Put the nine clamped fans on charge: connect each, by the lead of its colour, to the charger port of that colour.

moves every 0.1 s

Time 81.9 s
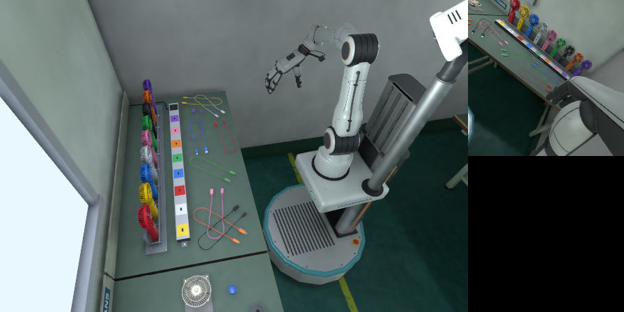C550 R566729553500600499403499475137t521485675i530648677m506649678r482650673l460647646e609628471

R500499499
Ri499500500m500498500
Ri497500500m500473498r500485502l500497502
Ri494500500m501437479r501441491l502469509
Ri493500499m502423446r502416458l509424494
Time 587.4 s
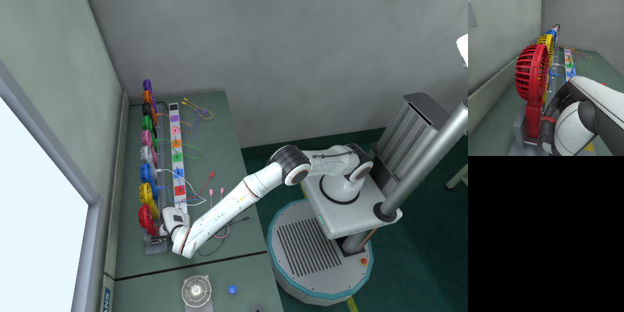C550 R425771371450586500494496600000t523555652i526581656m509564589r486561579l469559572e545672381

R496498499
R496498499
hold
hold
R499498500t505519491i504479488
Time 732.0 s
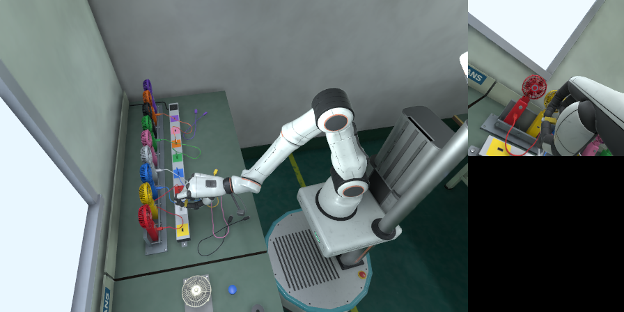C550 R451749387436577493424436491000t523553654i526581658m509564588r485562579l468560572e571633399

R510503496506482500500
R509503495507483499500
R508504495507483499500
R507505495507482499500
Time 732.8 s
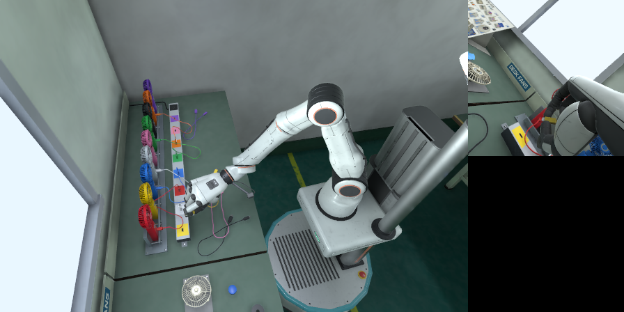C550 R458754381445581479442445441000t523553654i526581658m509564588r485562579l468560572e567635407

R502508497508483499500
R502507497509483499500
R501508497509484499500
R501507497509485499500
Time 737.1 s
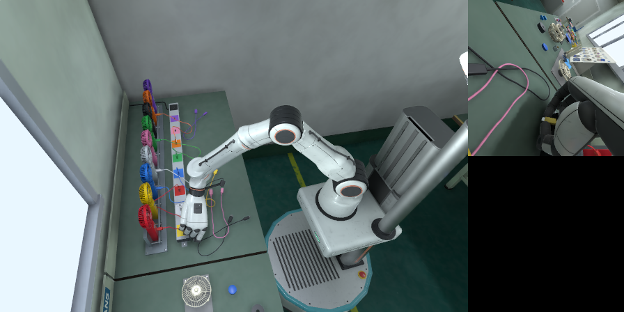C550 R456785375466593488520495402000t524552655i526580657m509564588r485562579l468560572e542654406

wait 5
Rt501506498m500500501
hold
hold
hold
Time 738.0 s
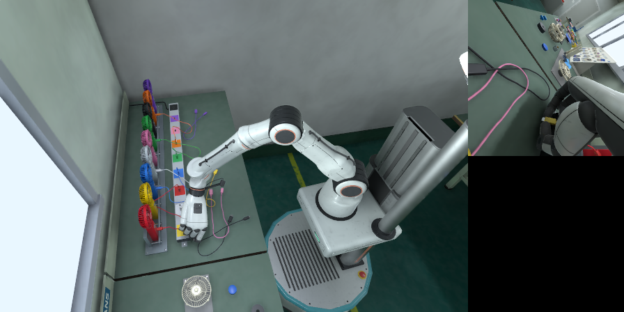C550 R456785375466593488520495402000t523552655i526580657m509564589r485562579l468560572e542654406

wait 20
Rt502505498i501495498
Rt501502499i500498499
Rt500499500i500501500
Rt500499500
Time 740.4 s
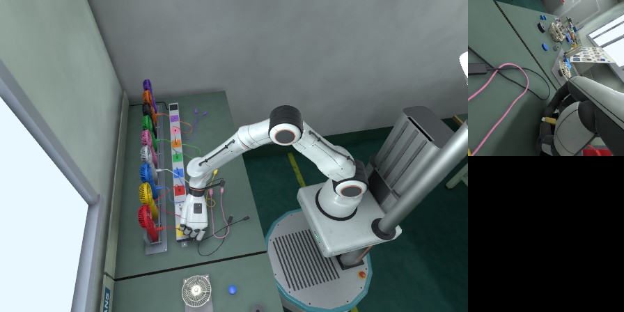C550 R456785375466593488520495402000t523551655i526581656m509564589r485562579l468560572e542654406

Rt500498500i500502500
R501501500t500498500i500502500
R501501500500500501500
R500499500500500502500t500498501i499502501
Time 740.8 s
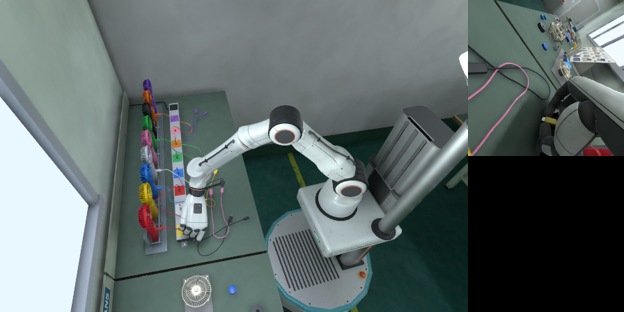C550 R456785375465593488520495402002t523550654i526582656m509564589r485562579l468560572e542654406

R498496500500500504500
R497493500499500505500t500498501i499502501
R497492499499500504500t500499500
R498494500500500503500i501500500
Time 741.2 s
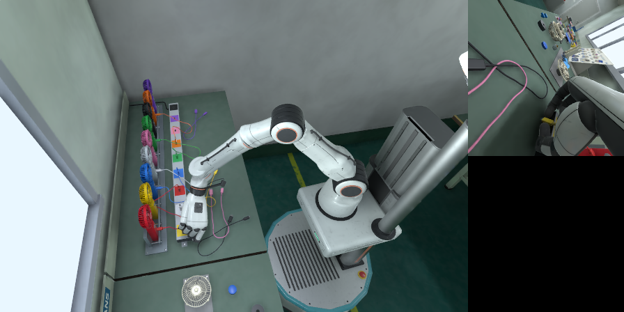C550 R455784375461591488520495402005t524548655i525584657m509564589r485562579l468560572e543653406

Rt499500500
Rt498500500i500499500
Rt499502500i499498500m500498512r500496511l501497509
Rt499506500i500495500m500498516r500495515l502496513
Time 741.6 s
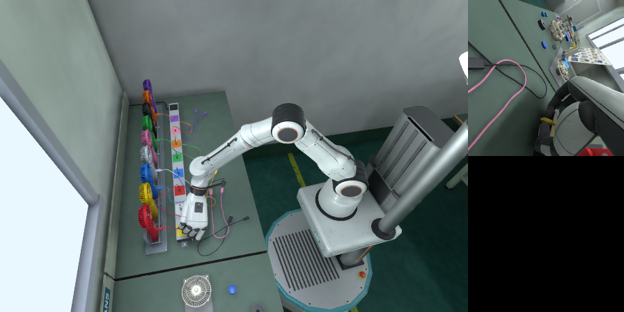C550 R454783375459590488520496402004t525548655i525584657m509563592r486560581l469559574e543652406

Ri501495500
R500499499t499502499i500498499
R500500499t500508496i501492496m500500499r500501498l500500499
Rt501514493i503486492m500500495r500500496l501500496
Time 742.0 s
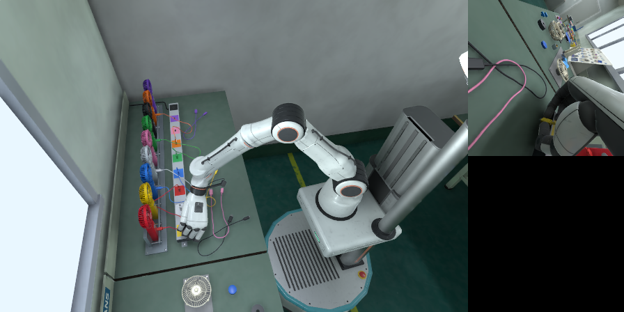C550 R454783375459590488520496402000t525550655i526581657m509562604r486557593l470556584e543652406

Rt501516492i503485492r500500496
Rm500500495r500500496l501501496
Rm500500496r500500496l501501496
Rm500500496r500501496
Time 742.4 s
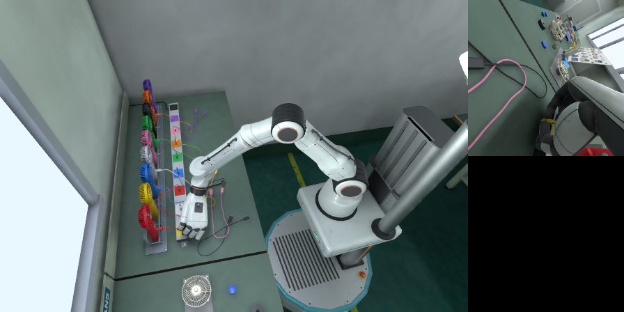C550 R454783375459590488520496402000t525552654i526580656m509562598r486557588l470556579e543652406

Rm500500496r500501496l500501497
Rt501514494m500500496r500501496l500501497
R504497500500500497500t501511495i502490495m500500496r500501496l500501497
R509495500501500493500t500509496i501491496m500500496r500501496l500501497
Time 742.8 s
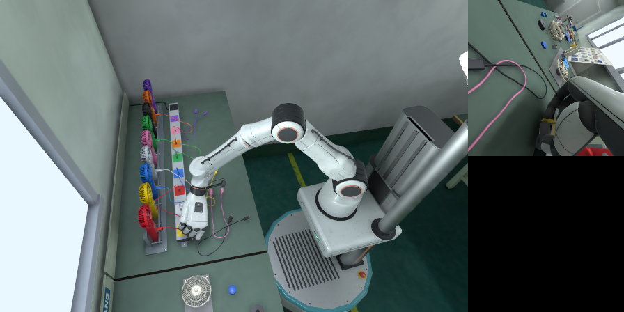C550 R455783375460591488519495402000t525552655i526580656m509562593r486558583l470558575e544652406

R508497500501499494500t501508497i501493497m500501496
R504501500501499497500t501504498i501496498r500502498l500501498
R499503500500500499500t500503499i500497499m500501500l500501500
R496501499m500500503r499501501l501500502
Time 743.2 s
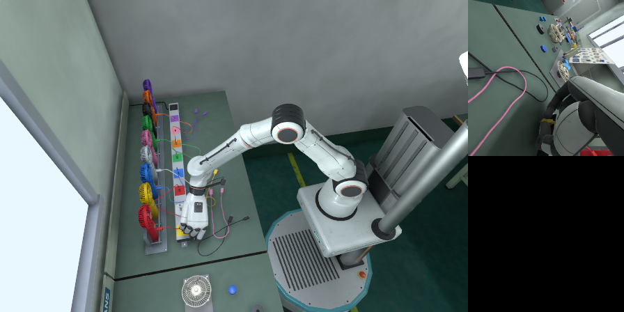C550 R457783375465593489520495402000t524551655i526580657m509563589r486559580l469559573e543653406

R497501499m500499504r499500503l501499503
R498501499m500499504r500500504l501499503
Rm500499503r500500503l501499502
R500501500i501496498m500500502
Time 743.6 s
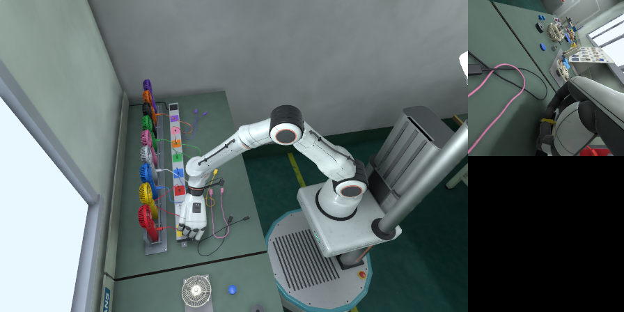C550 R455783375466593489520495402000t524551655i526580657m509562594r486559584l469558576e542654406

Rt501504499
Ri501495498m500501499r500500499l500500499
Rt501505498m500501497r500501497l500501498
Ri501495498l500501497
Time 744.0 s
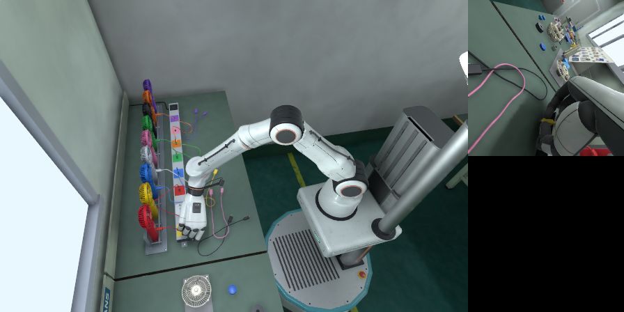C550 R455783375466593489520495402000t524551655i526580657m509563594r486559584l469558576e542654406

Rm500501497r500501497
R501499500m500501497r499501498l500501498
R502497500r499501498
R505497501
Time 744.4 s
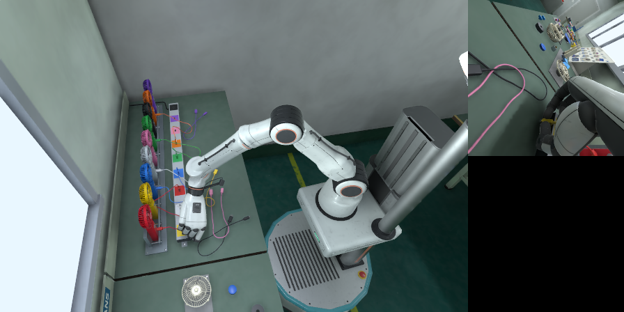C550 R455783375466593489520495402000t524551655i526580657m509564590r485561580l469559573e542654406

R507498501t501503499i500497498m500499501r500500501l501499501
R505500501m500499503r500499503l501499502
R503503501m500499505r500499504l501498503
R500503500m500499505r500499503l501499503
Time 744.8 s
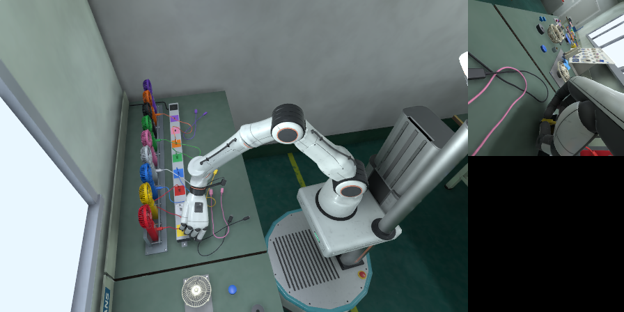C550 R457783375465593488520495402000t524551655i526581657m509563592r486560583l469558575e543653406

R499502500
R498502499
R498502499t501504499i501496499
Rm500500499r500500499l501500499
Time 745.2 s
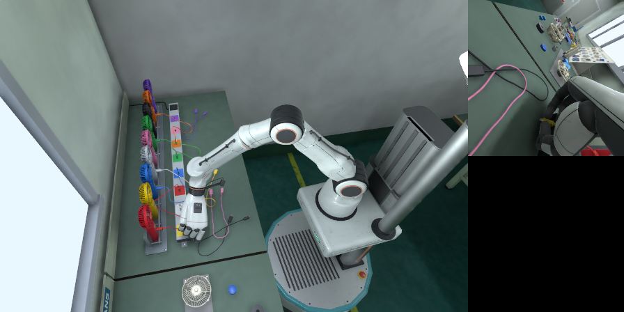C550 R456784375466593488520495402000t524551655i526580656m509562595r486559584l469558577e542654406

Ri501495499m500501497r500501498
Rt500505498r500501497l500501498
Rm500501496r500501497l500501498
Ri500495498l500501498
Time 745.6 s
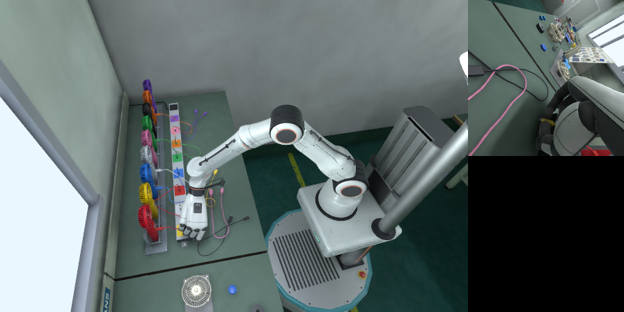C550 R456784375466593488520495402000t524552654i526580657m509563592r486560582l469558574e542654406

Rt500504498i500497498m499500500r499500500l501500500
Rt500500499i500501499m499499508r500499502l501497504
Rt500497500i499505500m500498512r500497510l501497509
Rt500496501i499505501m500499507r500498506
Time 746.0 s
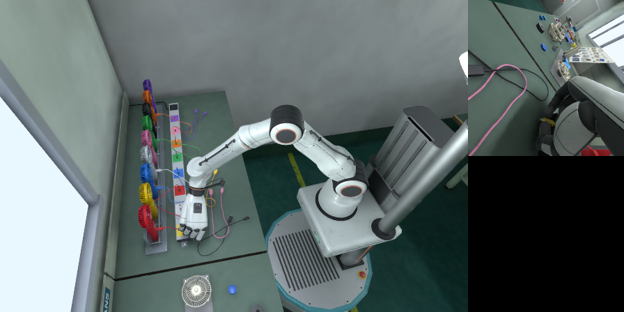C550 R456784375466593488520495402000t524551654i526581656m509562595r486559583l469557576e542654406

Ri499505501m500500503r500499504
R500498500i500502500m500500503r500500503l501500503
R500498500m500500503
R499499500i500499500m500500503r500500503
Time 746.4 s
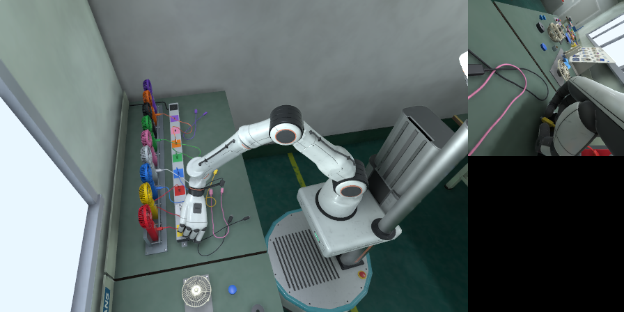C550 R456784375466593489520495402006t524547655i525587657m509561603r486557591l470555584e542654406

R498498500m500501503r500500503l500500501
R498497500
R498497500r500500501
R498497500
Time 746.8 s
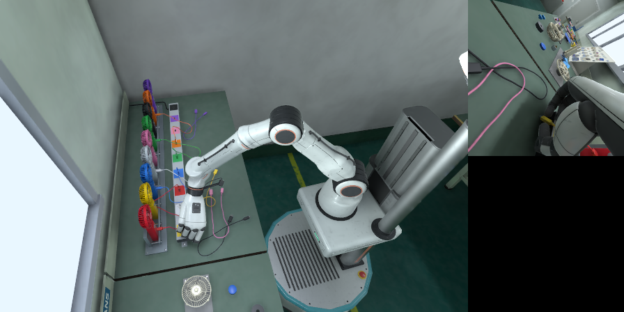C550 R455784375466593489519495402006t525547655i525586657m509562605r486557594l469555585e542654406

R498497500t499501499
hold
hold
Rt497500500
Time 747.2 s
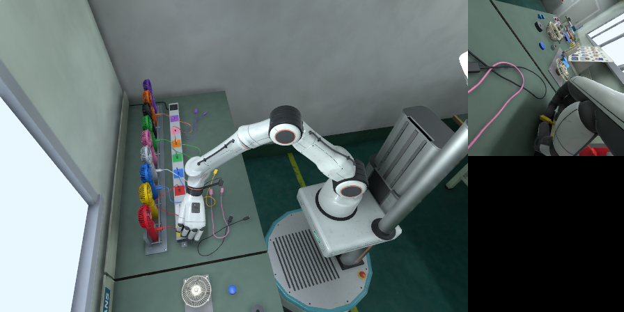C550 R454783375466593488519495402005t526548654i525586657m509562606r486557594l469555585e542654406

hold
R500497499t497500500
R500495499t497501500i500498500
Rt498505500i501495500
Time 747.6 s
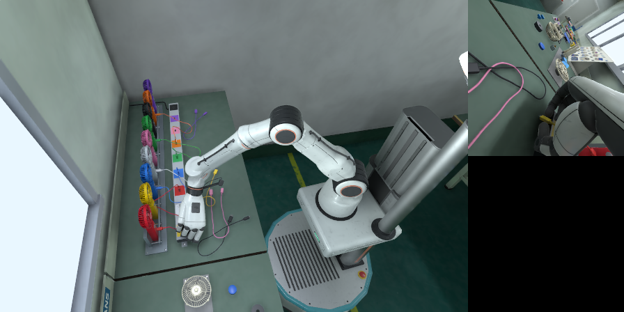C550 R454783375465593488519495402005t526548655i525586657m509562606r486557594l469555585e542654406

R500497500
Rt498500500i500499500
Rt498502498i500497498m500500498r500500499l501500498
Rt498503498i500496497m500499495r500500496l501501496
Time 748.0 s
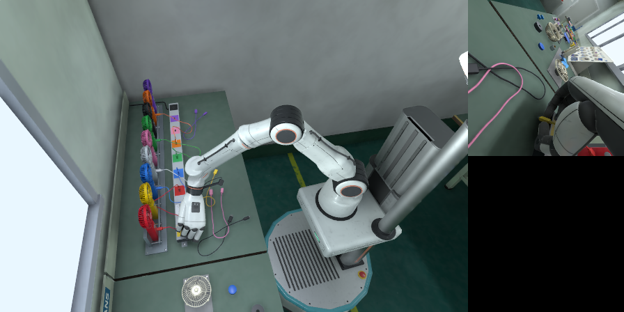C550 R454782375465593488519495402003t526549655i526584658m509562606r486557594l469555585e542654406

Rr500500496
Rm500500495r500500496l501501496
Rm500500495r500500496l500501497
Rr500500496l500501497
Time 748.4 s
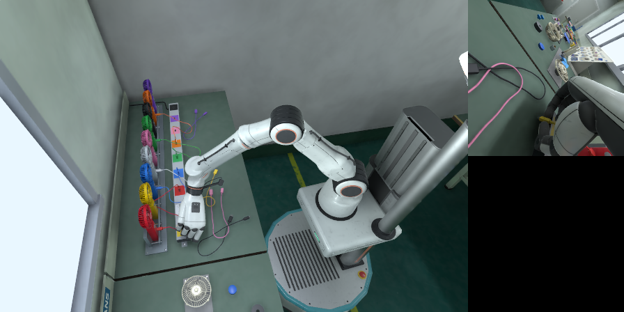C550 R454782375465593488519495402001t526550654i526582656m509562599r486557588l470557579e542654406

Rm500500496r500501496l500501497
Rt499504499m500501497
Rt499505498i501496498m500501497r500501497l500501497
Rm500501497r499501497l500501497
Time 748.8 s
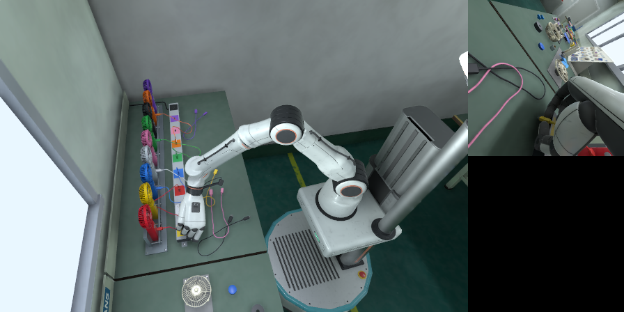C550 R454782375465593488519495402002t526550654i526582656m509562594r486558584l469558576e542654406

R501498500m500501496r499501497l500501497
R502497501r499501497
R504497502
R506498503m500501499r500502498l500501499
